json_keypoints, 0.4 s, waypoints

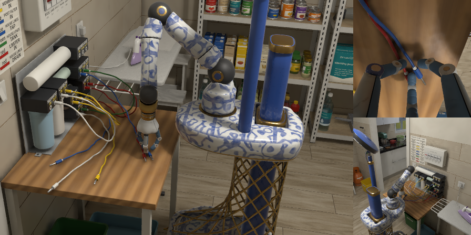R 327 148 25, 0 -1 -100, -89 46 0, 24, tips 0 -20 146, 18 10 146, -18 10 147. Base. Camera -39 1747 1075, 14 -87 -48, -98 -18 4
{"arm": {"points": [327.0, 149.4, 144.6, 346.7, 137.9, 24.7, 307.2, 158.3, 24.5], "thumb": [0.0, -20.2, 146.3], "index": [17.6, 10.0, 146.5], "middle": [-17.7, 9.7, 146.6]}, "base": [0.0, 0.0, 0.000]}

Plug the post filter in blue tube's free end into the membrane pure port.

{"arm": {"points": [327.7, 149.9, 133.3, 343.6, 140.6, 13.4, 312.1, 156.7, 13.2], "thumb": [0.0, -16.2, 146.3], "index": [13.6, 8.0, 146.5], "middle": [-12.7, 7.7, 146.6]}}
